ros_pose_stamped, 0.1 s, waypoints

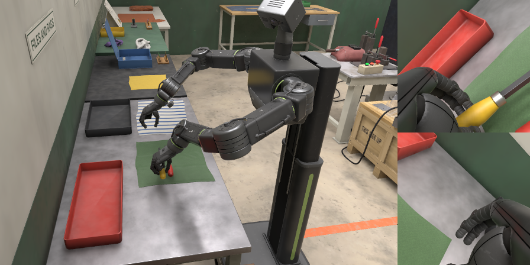R 546 -215 100, 0 0 -100, 100 -2 0, 32, tips 13 17 104, 20 62 105, 5 62 105, -8 34 55, -18 33 50. L 522 89 59, -1 0 -100, -100 1 1, 17, tips 13 -23 104, 19 -53 105, 5 -53 105, -8 -35 47, -18 -35 43. Base. Camera 596 1143 822, -17 -85 -49, -98 19 3
right_pose: {position: {x: 0.5459, y: -0.2149, z: 0.1001}, orientation: {x: -0.715, y: -0.699, z: 0.002, w: 0.000}}
right_gripper: {position: 0.0324}
right_thumb: {thumb_x: 0.0127, thumb_y: 0.0168, thumb_z: 0.1042}
right_index: {index_x: 0.0196, index_y: 0.0617, index_z: 0.1051}
right_middle: {middle_x: 0.0052, middle_y: 0.0619, middle_z: 0.1048}
right_ring: {ring_x: -0.0082, ring_y: 0.0337, ring_z: 0.0554}
right_little: {little_x: -0.0181, little_y: 0.0328, little_z: 0.0502}
left_pose: {position: {x: 0.5224, y: 0.0891, z: 0.0585}, orientation: {x: 0.702, y: -0.712, z: -0.004, w: 0.001}}
left_gripper: {position: 0.0172}
left_thumb: {thumb_x: 0.0127, thumb_y: -0.0228, thumb_z: 0.1043}
left_index: {index_x: 0.0193, index_y: -0.0526, index_z: 0.1050}
left_middle: {middle_x: 0.0054, middle_y: -0.0527, middle_z: 0.1051}
left_ring: {ring_x: -0.0084, ring_y: -0.0347, ring_z: 0.0474}
left_little: {little_x: -0.0184, little_y: -0.0349, little_z: 0.0430}
base: {forward: 0.0000, left: 0.0000, turn_left: 0.000}

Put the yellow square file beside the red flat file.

right_pose: {position: {x: 0.5458, y: -0.2144, z: 0.1000}, orientation: {x: -0.712, y: -0.703, z: 0.000, w: 0.000}}
right_thumb: {thumb_x: 0.0128, thumb_y: 0.0166, thumb_z: 0.1042}
right_index: {index_x: 0.0196, index_y: 0.0619, index_z: 0.1052}
right_middle: {middle_x: 0.0052, middle_y: 0.0621, middle_z: 0.1049}
right_ring: {ring_x: -0.0080, ring_y: 0.0338, ring_z: 0.0557}
right_little: {little_x: -0.0171, little_y: 0.0329, little_z: 0.0502}
left_pose: {position: {x: 0.5298, y: 0.0394, z: 0.0501}, orientation: {x: 0.710, y: -0.704, z: -0.002, w: 0.001}}
left_gripper: {position: 0.0028}
left_thumb: {thumb_x: 0.0151, thumb_y: -0.0436, thumb_z: 0.0972}
left_index: {index_x: 0.0179, index_y: -0.0420, index_z: 0.1012}
left_middle: {middle_x: 0.0044, middle_y: -0.0421, middle_z: 0.1003}
left_ring: {ring_x: -0.0084, ring_y: -0.0348, ring_z: 0.0472}
left_little: {little_x: -0.0178, little_y: -0.0341, little_z: 0.0437}
base: {forward: 0.0004, left: 0.0006, turn_left: 0.001}
